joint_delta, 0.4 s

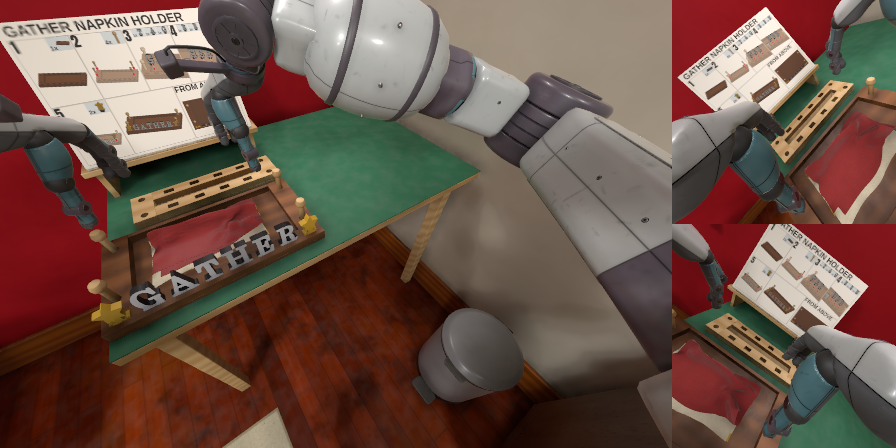R joints 120 28 -71 109 61 -84 51, 738 73 192, -1 1 -100, 90 44 0, 108, tips 21 -6 153, 30 122 154, 5 122 155. L joints 126 74 -78 128 67 -76 54, 668 306 181, 1 0 -100, -100 2 -1, 108, tips 21 7 153, 30 -122 155, 6 -122 154. Torso joints 272. Base. Camera 257 -18 459, 65 -15 -75, -23 -97 0

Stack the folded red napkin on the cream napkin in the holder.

R503569517534522492492511t501493499i500508499m500508500 L508558521512547501447511t500507499i500492499m500492500 B500500500
